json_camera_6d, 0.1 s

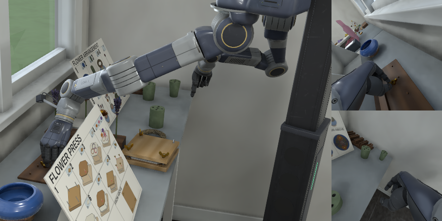R 112 -76 1823, -24 90 37, 10 -36 93, 12, tips 15 28 125, 15 66 125, 6 44 74, -10 40 66, -21 39 60. L -368 164 1402, -15 91 38, 25 -34 91, 0, tips 15 -39 125, 16 -54 126, 6 -43 74, -10 -40 66, -21 -39 60. Base. Camera 730, 9 -93 -37
{"right": {"position": [0.112, -0.076, 1.823], "rotation": [-0.966, -0.259, 0.000, 0.097, -0.360, 0.928], "gripper": 0.012, "thumb": [0.015, 0.028, 0.125], "index": [0.015, 0.066, 0.125], "middle": [0.006, 0.044, 0.074], "ring": [-0.010, 0.040, 0.066], "little": [-0.021, 0.039, 0.060]}, "left": {"position": [-0.368, 0.164, 1.402], "rotation": [-0.957, -0.233, 0.175, 0.248, -0.336, 0.909], "gripper": 0.000, "thumb": [0.015, -0.039, 0.125], "index": [0.016, -0.054, 0.126], "middle": [0.006, -0.043, 0.074], "ring": [-0.010, -0.040, 0.066], "little": [-0.021, -0.039, 0.060]}, "base": [0.000, 0.000, 0.000]}

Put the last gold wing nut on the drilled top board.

{"right": {"position": [0.112, -0.076, 1.823], "rotation": [-0.966, -0.259, 0.001, 0.097, -0.359, 0.928], "gripper": 0.011, "thumb": [0.015, 0.028, 0.125], "index": [0.015, 0.065, 0.125], "middle": [0.006, 0.044, 0.075], "ring": [-0.010, 0.040, 0.066], "little": [-0.022, 0.039, 0.060]}, "left": {"position": [-0.368, 0.158, 1.400], "rotation": [-0.957, -0.233, 0.175, 0.248, -0.336, 0.909], "gripper": 0.000, "thumb": [0.016, -0.050, 0.121], "index": [0.018, -0.043, 0.122], "middle": [0.006, -0.043, 0.071], "ring": [-0.010, -0.040, 0.063], "little": [-0.021, -0.039, 0.057]}, "base": [0.000, 0.000, 0.000]}
